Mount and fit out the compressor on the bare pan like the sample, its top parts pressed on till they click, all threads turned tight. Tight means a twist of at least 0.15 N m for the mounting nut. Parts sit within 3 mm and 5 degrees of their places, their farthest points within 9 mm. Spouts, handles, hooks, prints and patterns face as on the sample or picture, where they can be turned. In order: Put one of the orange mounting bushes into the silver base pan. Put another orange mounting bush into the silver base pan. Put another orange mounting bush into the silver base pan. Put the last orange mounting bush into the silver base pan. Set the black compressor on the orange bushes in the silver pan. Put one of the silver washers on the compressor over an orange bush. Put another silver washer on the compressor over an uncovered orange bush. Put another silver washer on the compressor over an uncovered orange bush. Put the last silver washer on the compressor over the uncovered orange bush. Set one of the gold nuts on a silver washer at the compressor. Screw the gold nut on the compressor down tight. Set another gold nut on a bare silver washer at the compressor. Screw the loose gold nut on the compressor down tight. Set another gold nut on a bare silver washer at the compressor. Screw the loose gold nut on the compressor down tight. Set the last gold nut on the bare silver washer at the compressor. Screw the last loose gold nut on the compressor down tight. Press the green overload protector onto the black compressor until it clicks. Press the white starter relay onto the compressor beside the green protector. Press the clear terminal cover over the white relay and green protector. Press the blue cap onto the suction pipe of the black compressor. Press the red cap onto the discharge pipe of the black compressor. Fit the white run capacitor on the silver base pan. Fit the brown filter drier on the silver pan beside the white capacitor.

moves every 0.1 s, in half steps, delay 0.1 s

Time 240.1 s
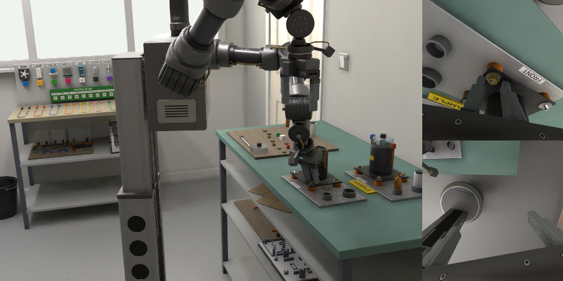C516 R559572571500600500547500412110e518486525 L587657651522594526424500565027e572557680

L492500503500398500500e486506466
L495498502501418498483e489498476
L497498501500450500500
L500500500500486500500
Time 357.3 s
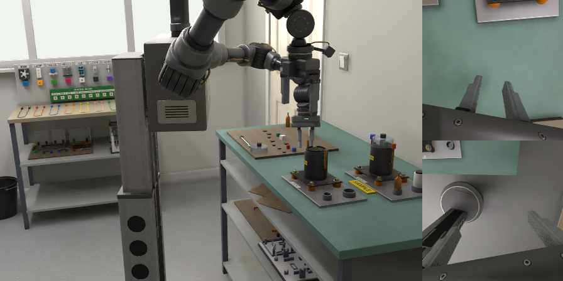C516 R559572570500600500547500412110e518486525 L594650733500597477400500498034e547560784

L483506621508470501500
L484504624508470501500
L484504619510470502500
L483504621510470502500
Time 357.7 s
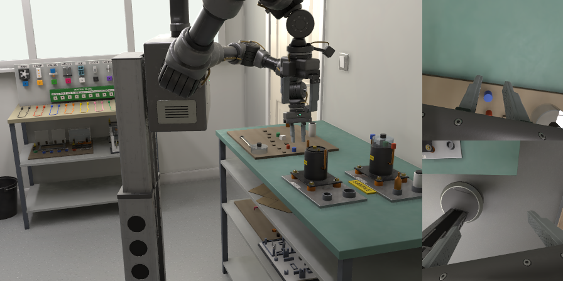C516 R559572571500600500547500412110e518486525 L591650754503598483402500480034e539558791

L483504621509470504500
L484504624509470504500
L485504622509470504500
L485504622509470504500e481494509
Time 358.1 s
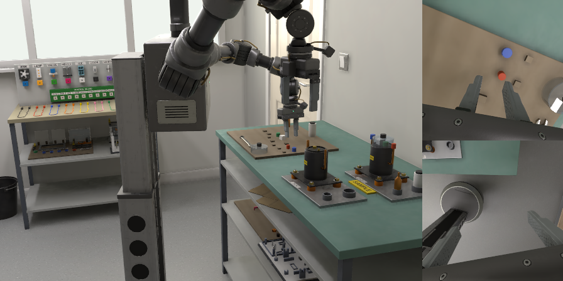C516 R559572571500600500547500412110e518486525 L587652782504599491409499458034e529558797

L485504622509470504500e489494504
L484504619509470504500
L484504613508470506500
L486506605508472506500
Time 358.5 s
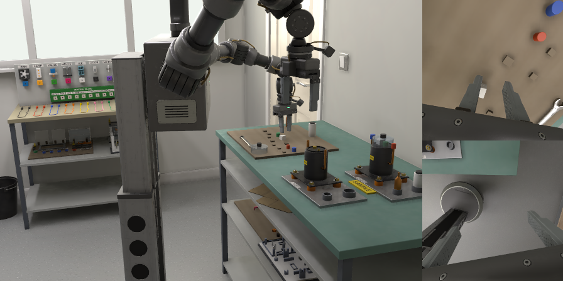C516 R559572571500600500547500412110e518486525 L584652806502600497420500439034e529558797

L491514577507480505500
L494522543504490502500
L499518517
hold
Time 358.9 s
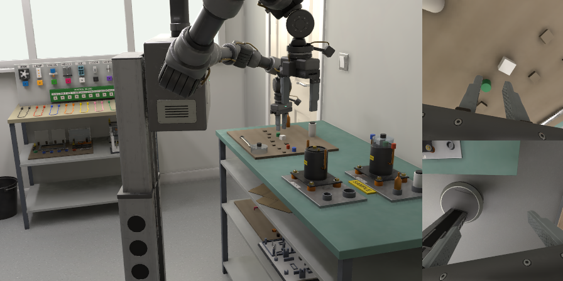C516 R559572571500600500547500412110e518486525 L582655820500600500428500430034e533561794

L501500498
hold
hold
hold
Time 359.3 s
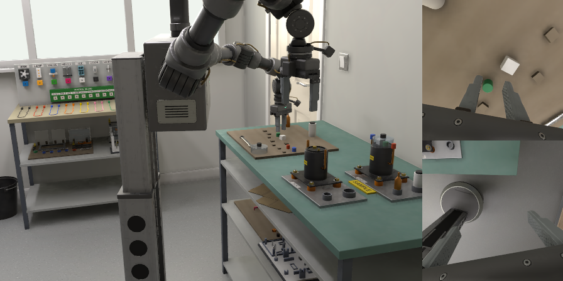C516 R559572571500600500547500412110e518486525 L582656820500600500428500430034e533561794

hold
L501500498
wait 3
L493506512
L485512524
L483520525
L488526517
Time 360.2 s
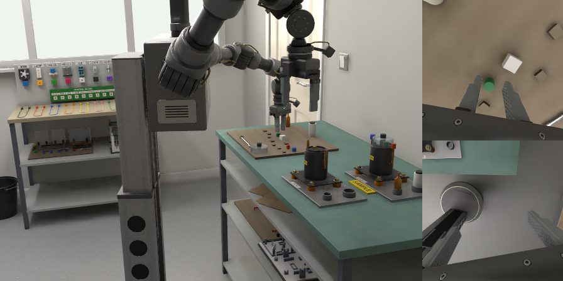C516 R559572571500600500547500412110e518486525 L581657823500600500428500430034e533562794

L494526508
L498520504
L500510500
L500504500
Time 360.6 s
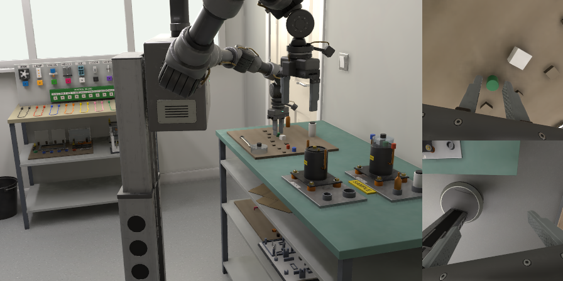C516 R559572571500600500547500412110e518486525 L580662824500600500428500430034e534565793

hold
L498500499500500500475
hold
hold
hold
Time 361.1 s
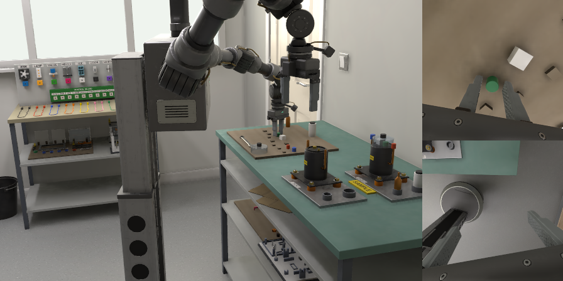C516 R559572571500600500547500412110e518486525 L579662824500600500428500430024e533565793

hold
hold
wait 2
L502474496
L503450488500502500500
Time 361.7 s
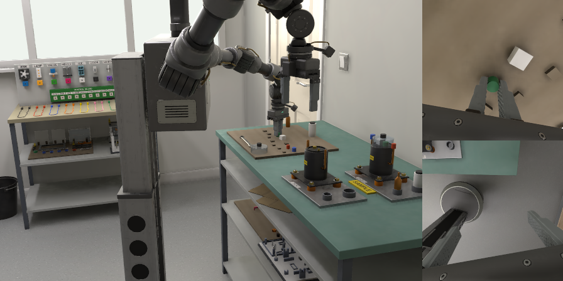C516 R559572571500600500547500412110e518486525 L579662824500600500428500430018e533564794

L504442454500508500500
L505452417500514500500
L509462393500518500500e475466518
L510468385499520502500e489476506
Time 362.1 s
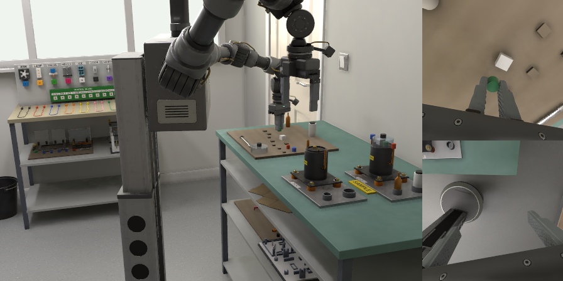C516 R559572571500600500547500412110e518486525 L580652813500600501424501435018e526557798

L511474383499520502500e504486500
L511474383499520502500e511488494
L510472385497520501500
L509472382497522501500
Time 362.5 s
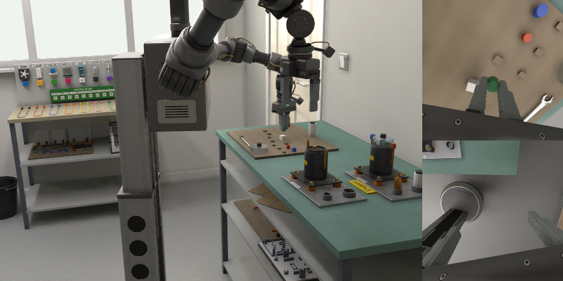C516 R559572571500600500547500412110e518486525 L583646790500600501416500446018e528554797

L509474382500520500500e539488480
Re500502500 L511472383500520500500e549472473
L510472385499520502500e555462467
L510472385497520501500e559456458
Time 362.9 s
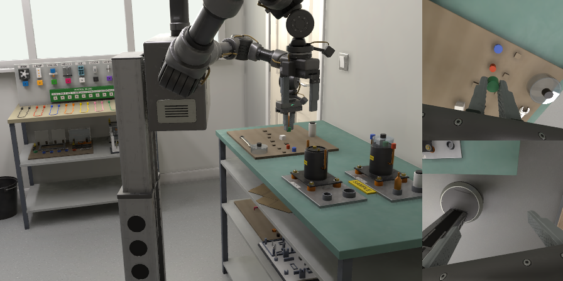C516 R559572571500600500547500412110e518486525 L585641767500600501409501459018e537549792

Re498500499 L510472385500520500500e562466452
L511472383498520499500e562464446
L510474385499520502500e567466435
L511470383499522502500e567464429
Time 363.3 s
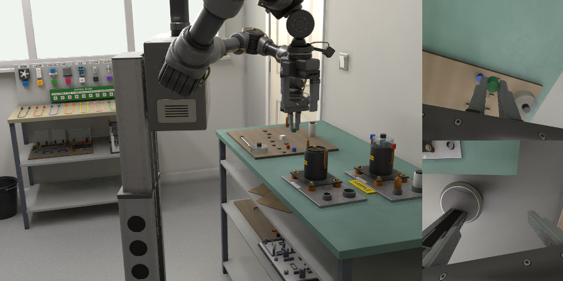C516 R559572571500600500547500412110e518486525 L587635744500600500404500472018e550542781

L511472383500522500500e565476425
L509474382498520499500e559480423
L510472385498520499500e555462413
L510472385500520500500e553460407
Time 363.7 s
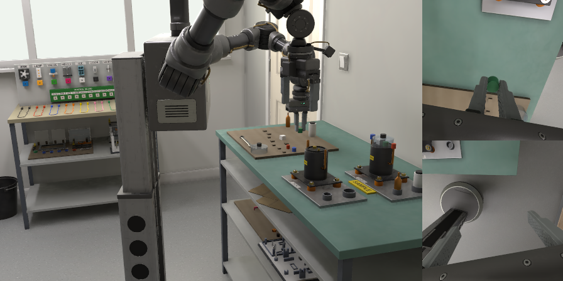C516 R559572571500600500547500412110e518486525 L589630720500600500401500486018e562536765

L509470387500520500500e547468405
L511472383499520502500e544478403
L510480385499520502500e538484401
L511486383500520500500e534488395
